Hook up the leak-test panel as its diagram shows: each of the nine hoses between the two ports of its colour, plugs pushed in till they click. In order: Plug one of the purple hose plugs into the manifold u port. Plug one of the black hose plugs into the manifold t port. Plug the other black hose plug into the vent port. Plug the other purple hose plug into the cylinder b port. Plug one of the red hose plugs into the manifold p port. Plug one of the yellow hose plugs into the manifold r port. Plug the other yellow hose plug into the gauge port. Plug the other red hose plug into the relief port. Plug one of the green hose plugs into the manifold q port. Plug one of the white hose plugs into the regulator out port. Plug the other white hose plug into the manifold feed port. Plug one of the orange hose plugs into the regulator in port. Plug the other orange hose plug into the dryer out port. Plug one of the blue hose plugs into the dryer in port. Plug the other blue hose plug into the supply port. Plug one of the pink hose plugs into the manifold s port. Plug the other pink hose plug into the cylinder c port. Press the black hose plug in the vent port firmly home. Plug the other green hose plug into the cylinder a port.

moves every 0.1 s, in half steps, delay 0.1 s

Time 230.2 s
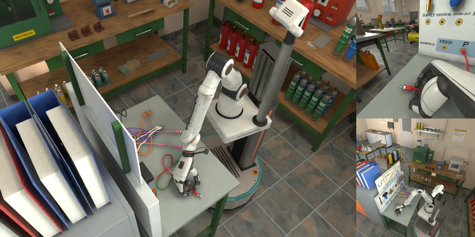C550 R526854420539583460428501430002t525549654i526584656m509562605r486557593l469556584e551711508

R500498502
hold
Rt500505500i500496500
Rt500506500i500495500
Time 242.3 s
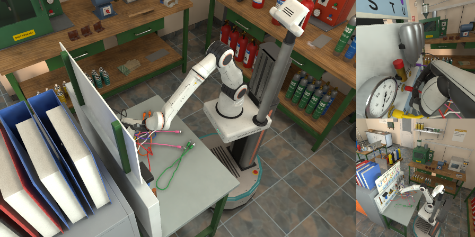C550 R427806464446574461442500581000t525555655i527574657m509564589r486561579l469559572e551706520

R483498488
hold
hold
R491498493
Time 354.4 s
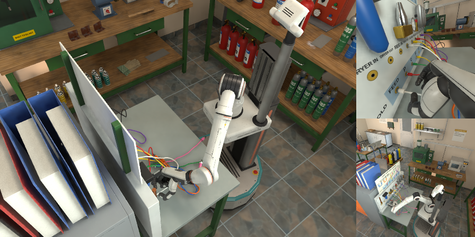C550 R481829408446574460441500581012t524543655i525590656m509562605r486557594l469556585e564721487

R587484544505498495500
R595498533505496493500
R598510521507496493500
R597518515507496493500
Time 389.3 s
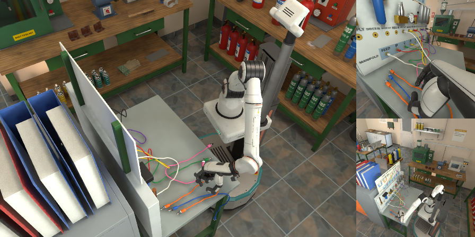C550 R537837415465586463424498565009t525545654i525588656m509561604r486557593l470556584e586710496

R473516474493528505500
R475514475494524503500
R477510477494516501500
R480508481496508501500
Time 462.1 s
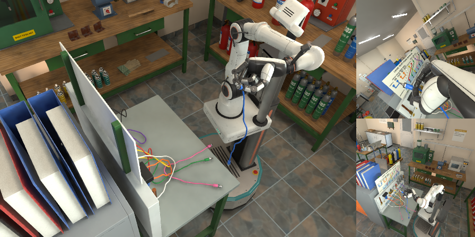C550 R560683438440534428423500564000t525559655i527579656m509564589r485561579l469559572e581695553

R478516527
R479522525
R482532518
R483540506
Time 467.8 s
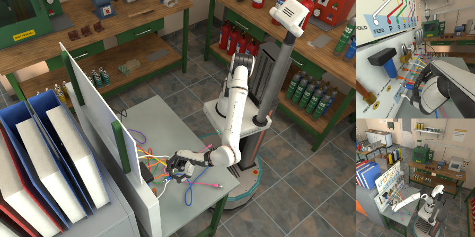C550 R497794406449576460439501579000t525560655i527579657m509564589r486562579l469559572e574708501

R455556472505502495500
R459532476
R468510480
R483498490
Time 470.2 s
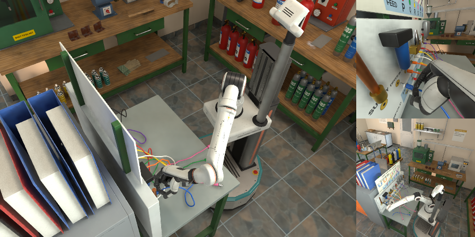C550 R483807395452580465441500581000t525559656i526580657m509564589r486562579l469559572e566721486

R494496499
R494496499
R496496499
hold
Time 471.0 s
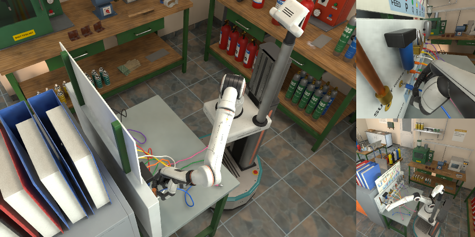C550 R481807394452580465441500581000t525559656i526579657m509564589r486562579l469559572e565722485

R497494504495500505500t501510494i502491495
R497492504495500505500t501511494i502490495
R496492503495502505500
Rt501513493i502488494
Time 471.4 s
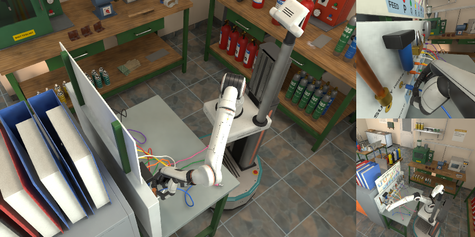C550 R481806394449578463441500581000t525559655i526579657m509564589r486562579l469559572e565721486

Rt502515491i503486492
Rt502517490i503484491
Rt503519489i504483490
Rt503521487i504481488
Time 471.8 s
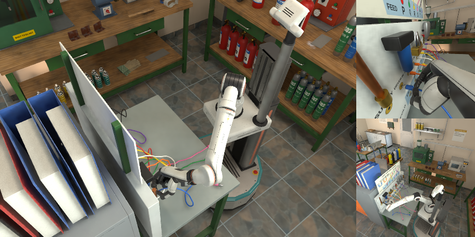C550 R481806394448576462441500581000t525559655i526579657m509564589r486562579l469559572e565721486

Rt503522487i504480488
hold
hold
R498498500498500502500
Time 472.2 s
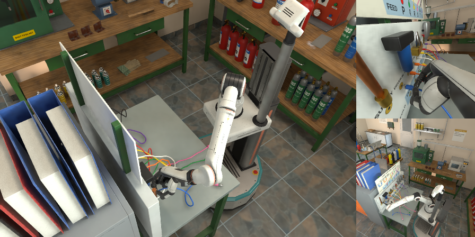C550 R481806394448577462441500581000t525560655i527579657m509564589r486562579l469559572e565721486

R496498497497500506500
R492498497
R490498497498500502500
R488498496
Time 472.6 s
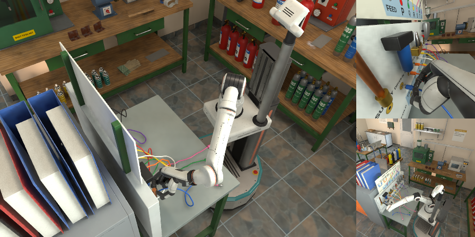C550 R480806394446575461441499581000t525560655i527579657m509564589r486562579l469559572e565722485

R490496497
R489496494
R487498494
R483498494
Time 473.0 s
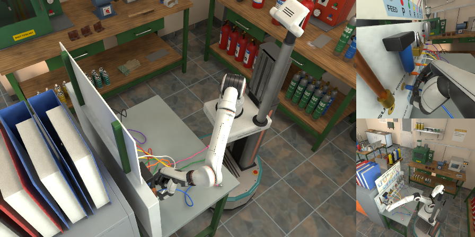C550 R479805393446574461441500581000t525560655i527579657m509564589r486562579l469559572e565722485

R481498491t503521487
R481500491
R483498494
hold
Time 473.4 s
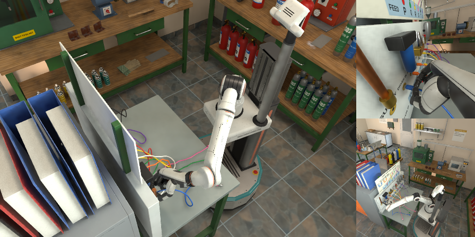C550 R478806392446574461441500581000t525560655i527579656m509564589r486562579l469559572e564723484

hold
R490496497
R498496502
R501498504
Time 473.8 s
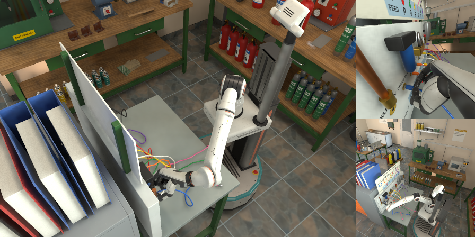C550 R478806392446574461441500581000t525560655i527579656m509564589r486562579l469559572e565723484

R505498507
hold
Rt502520488i503481489
Rt502521487i503480488
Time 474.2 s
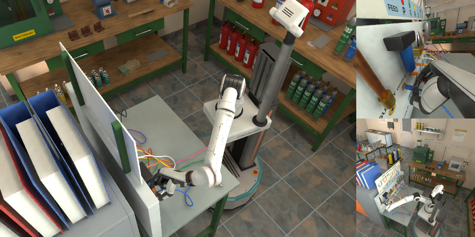C550 R479806392446574461441500581000t526560655i527579657m509564589r486562579l469559572e565722485

Rt503522486
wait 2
Rt503519488i504482489m500500502r500499501l500500501
Rt501505494i502493495m500499507r500497504l501498505
Rt500489499i500506499m500499508r500498508l502497511
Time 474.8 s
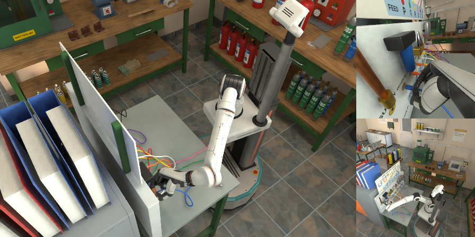C550 R479806392446574461441500581000t525560656i526579657m509564590r486561580l469559572e565722485

Rt500484499i499510500m500499508r500498508l501498507
Rt499484500i498512501
Rt499491501i498507501m500500503r500500503l500500503
Rt500498500i500502500m499499507r500500503l501499504
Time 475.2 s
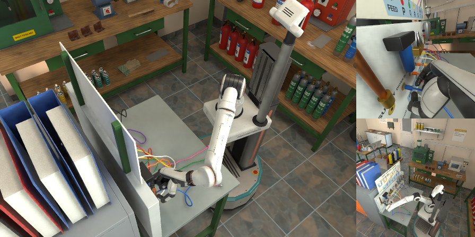C550 R479806393446574461441500581011t525544654i525590657m509562599r486558588l469556581e565722485

Ri500499500m500500503r500500503l500500503
R507488507m500500503r500500503l501500501
R520472517m500500502r500499502
R537458527
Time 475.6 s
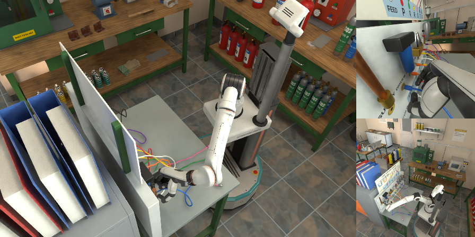C550 R480804393446574461441500581012t525543654i525590657m509562603r486558592l470556584e565722486

R552454537r500499501
R557458542504496501500
R557468546508486501500
R549480541510476499500
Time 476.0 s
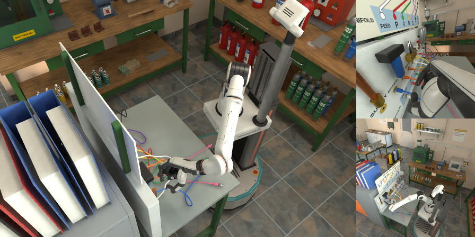C550 R491795401447574460439499579011t525543654i525590657m509561605r486557594l470556584e571713495

R536488531512470500500
R525496523512468502500
R520500519512468502500
R516500518512468502500
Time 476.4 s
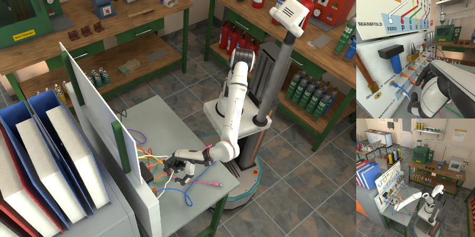C550 R499794407456578455422492562011t525543654i525590657m509561605r486557594l470556584e575704508

R516502518512468502500
R514502516512470504500
R514504516512470504500
R514506516512468504500
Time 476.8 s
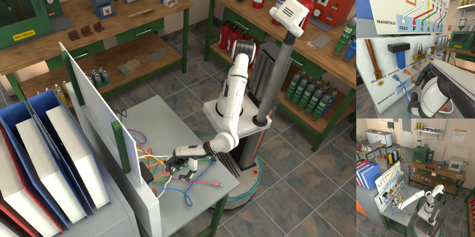C550 R503795410465581453410485540011t525543654i525590657m509561605r486557594l470556584e577700517

R512506516512468504500
R510506515512468504500
R512506516512468504500
R512506516513468506500
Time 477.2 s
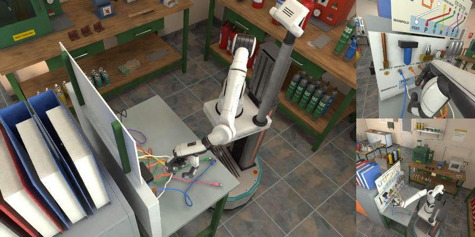C550 R506797413475585454403479515011t525543654i525590657m509561605r486557594l470556584e578697526

R510508515513470506500
R512508516512470504500
R512508516511470506500
R512508516511470506500
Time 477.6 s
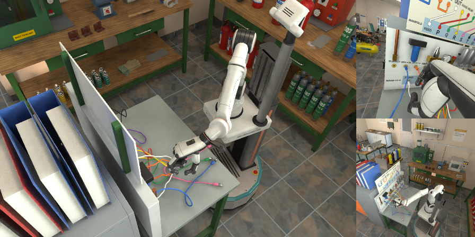C550 R509799416482589457404475489011t525543654i525590657m509561605r486557594l470556584e580696533

R510510513513468506500
R510506513513468506500
R512508516511470506500
R512508516509470505500
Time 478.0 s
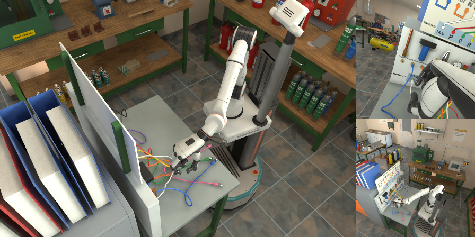C550 R512802419487592463411473463011t525543654i525590657m509561605r486557594l470556584e581695537

R514512518510468501500
R518514520507474493500
R519516525499484480500
R519518525492494471500
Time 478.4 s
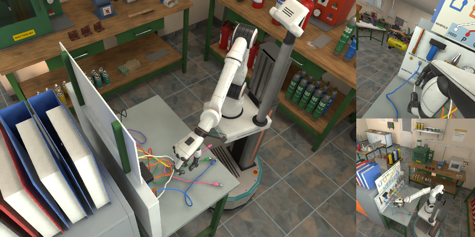C550 R516805422496594467420478444011t525543654i525590657m509561605r486557594l470556584e582695541

R517518524488500466500
R519518523488502466500
R519520525492498467500
R519520525495490473500
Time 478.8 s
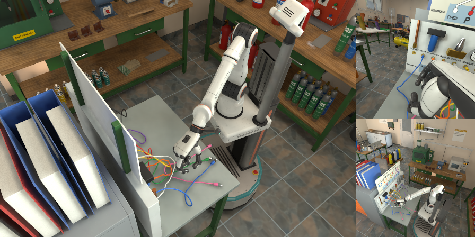C550 R522809427520589460417493444011t525543654i525590657m509561605r486557594l470556584e582695543

R519520523500478486500
R516516518503468496500
R514514516506464503500
R512510514505466505500
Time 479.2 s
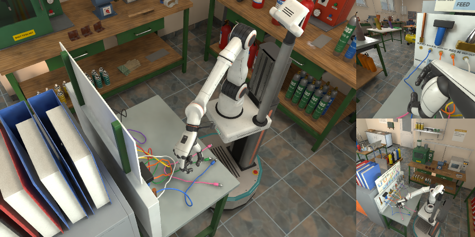C550 R526813431535587466429500430011t525543654i525590657m509561605r486557594l470556584e580695541

R510510513503466504500
R510510513503464504500
R513510512504464503500
R511508511504466503500
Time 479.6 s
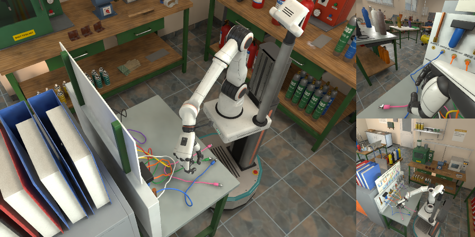C550 R529816435538590478450500413011t525543654i525590657m509561605r486557594l470556584e575696537

R511510511504466503500
R511510511502464502500
R511510511502464500500
R513508512502464500500
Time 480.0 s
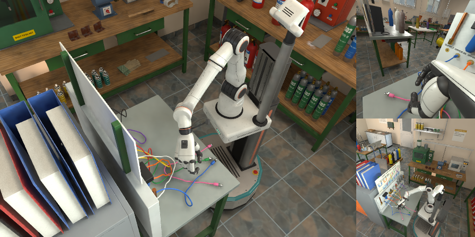C550 R532818438540591491475501403011t525543654i525590657m509561605r486557594l470556584e570697533

R513508512502464500500
R513510512502464500500
R513510510502466498500
R513508510500466498500
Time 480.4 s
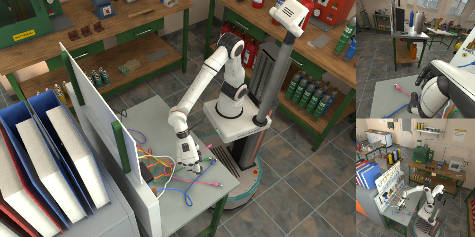C550 R535820441540591504503503400011t525543654i525590657m509561605r486557594l470556584e564699528

R513508510500464498500
R513510510503464496500
R513510512503466496500
R511508511503466496500
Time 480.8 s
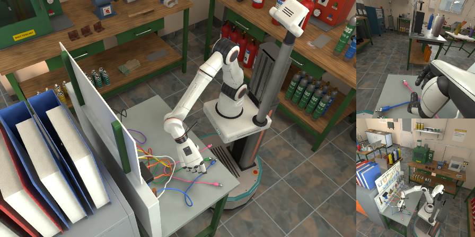C550 R538823443539591515530503405011t525543654i525590657m509561605r486557594l470556584e558702522

R513508512501464494500
R515510510503464494500
R515510510503466494500
R516512514503466492500
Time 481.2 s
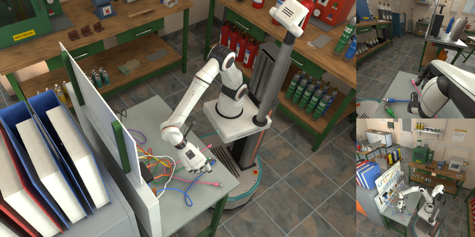C550 R540825446536590527554503416011t525543654i525590657m509561605r486557594l470556584e553706515

R518516516505466491500
R520524517508468489500
R523534521510472487500
R523546523510480487500
